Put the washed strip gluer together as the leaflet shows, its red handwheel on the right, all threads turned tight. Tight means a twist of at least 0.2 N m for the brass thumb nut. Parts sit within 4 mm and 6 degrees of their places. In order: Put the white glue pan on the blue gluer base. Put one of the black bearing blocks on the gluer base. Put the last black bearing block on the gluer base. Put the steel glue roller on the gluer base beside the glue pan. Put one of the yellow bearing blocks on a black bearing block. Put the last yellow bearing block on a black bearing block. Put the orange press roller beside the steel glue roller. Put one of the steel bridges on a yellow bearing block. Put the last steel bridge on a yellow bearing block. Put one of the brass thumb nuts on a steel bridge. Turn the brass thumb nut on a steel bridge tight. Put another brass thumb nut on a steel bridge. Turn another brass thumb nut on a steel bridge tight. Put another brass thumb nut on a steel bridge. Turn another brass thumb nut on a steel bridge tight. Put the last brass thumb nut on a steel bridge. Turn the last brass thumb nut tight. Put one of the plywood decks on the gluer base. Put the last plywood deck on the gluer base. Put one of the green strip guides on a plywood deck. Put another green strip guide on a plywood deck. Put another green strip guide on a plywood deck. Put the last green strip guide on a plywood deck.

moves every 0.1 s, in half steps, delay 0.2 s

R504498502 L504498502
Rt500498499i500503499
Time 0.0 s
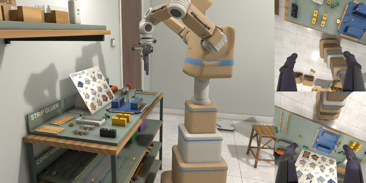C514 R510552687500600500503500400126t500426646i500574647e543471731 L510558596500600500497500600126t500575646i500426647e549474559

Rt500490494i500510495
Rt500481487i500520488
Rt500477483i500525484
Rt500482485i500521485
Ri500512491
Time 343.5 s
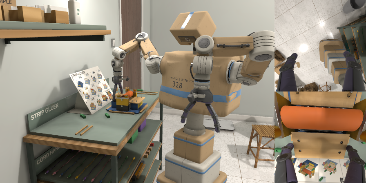C514 R462616675499600501471500404126t500419642i500581643e508520691 L559593478500600500424500566126t500575646i500426647e611518475

hold
R504502500
R504508500
R502512501
R502512501t500505502i500493503
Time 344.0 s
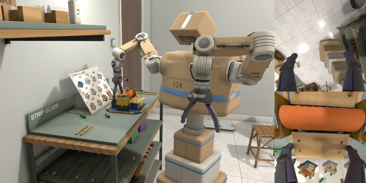C514 R462617675499600500471500404126t500419642i500581643e507520692 L559593478500600500424500565126t500575646i500426647e612518475

Rt500502501i500498501
Rt500499499i500501499
Rt500497498i500503498
Rt500495496i500505496
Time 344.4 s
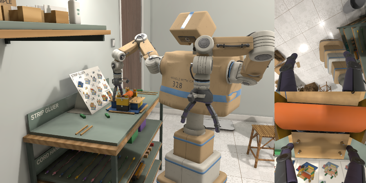C514 R462619675499600500471500404126t500418642i500582642e507521692 L559593478500600500424500566126t500575646i500426647e612518475

R502498501t500493495i500507495
hold
Rt500497498i500503498
hold
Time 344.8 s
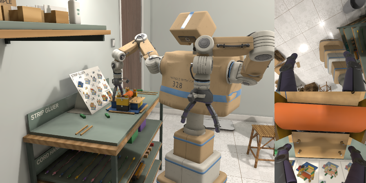C514 R462619675499600501471500404126t500412637i500587638e507521692 L559593478500600500424500565126t500575646i500426647e611518475

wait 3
R498474495500502500500t500501501i500497502
R493454490500504500500t500504502i500493504
R488458483500506500500t500504503i500496503
R481472478500508500500t500504503i500496503
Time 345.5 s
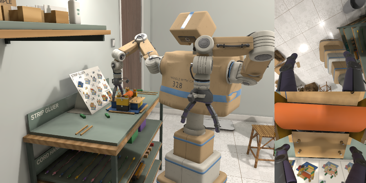C514 R461616675499600501470500405126t500411637i500587638e507519691 L559593478500600500424500566126t500575646i500426647e611518475

R478488475500508500500i500497502
R478494477500508500500t500503503i500496503
R478496477500510500500t500504503i500496503
R480496476500510500500t500505503i500496503
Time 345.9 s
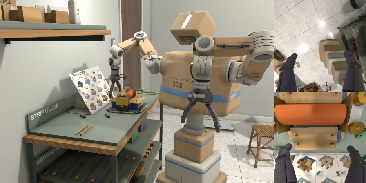C514 R457612670499600501465501406126t500415640i500582642e502518689 L559593478500600500424500565126t500575646i500426647e611518475

R480496476500508500500t500505503i500495503
R480496476499508502500t500509504i500494503
R480496476499508502500t500503502i500493502
R480496476500508500500t500508502i500494502
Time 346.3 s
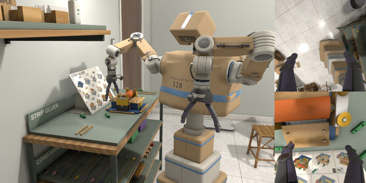C514 R452611665500600501459501409126t500421644i500578645e496520687 L559593478500600500424500566126t500575646i500426647e612518475

R479498478500508500500t500506501i500496501
R478498477499508502500t500508500i500495500
R478496475499508502500t500504500
R480496476500508500500t500503500i500496500e472496479
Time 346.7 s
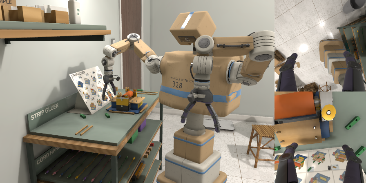C514 R447612660500600501453501411125t500430646i500571647e490521685 L559593478500600500424500566126t500575646i500426647e612518475

R480496476500508500500t500502500i500496500e471494476
R479496478500508500500t500508500i500496500
R479496478499508502500t500503500i500496500
R479498478499510502500t500507500i500496500e474504480
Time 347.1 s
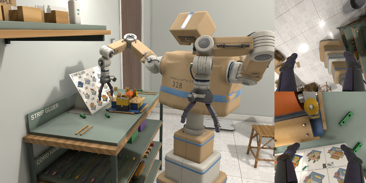C514 R442611655500600501448501414115t500434646i500565647e484521681 L559593478500600500424500566126t500575646i500426647e612517475

R478496475500508500500t500501500i500496500e473502477
R478496475500508500500t500506500i500491500e472500474
R479496478500508500500t500498500i500497500e475502478
R479496478499508502500t500503501i500492501e475504478
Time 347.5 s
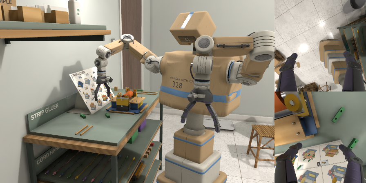C514 R437611650500600501443501418103t500441646i500560647e479522676 L559593478500600500424500566126t500575646i500426647e612518475

R480496476497508501500t500506500i500496500e477500474
R480496476499508502500t500510499i500490499e477494468
R479496478500508500500t500509499e477496468
R480496476500508500500t500507499i500496499
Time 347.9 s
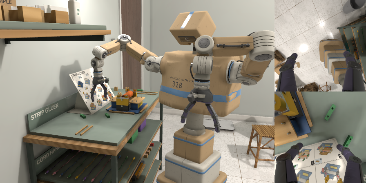C514 R432611645500600500438500421091t500446647i500553647e474521671 L559593478500600500424500566126t500575646i500426647e612518475

R479496478499508502500t500505500i500495500
R479496478499510502500t500496500i500495500
R479496478499508502500t500499501i500489500
R480496476500508500500t500506500i500495500
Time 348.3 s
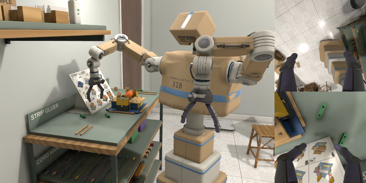C514 R426611640500600501434501425075t500454646i500546646e470522666 L559593478500600500424500566126t500575646i500426647e612518475

R478496475500508500500t500511500i500495500
R478496475500508500500t500502500i500496500
R480496476497508501500t500504499i500489499
R479496478497508501500t500505500i500495501
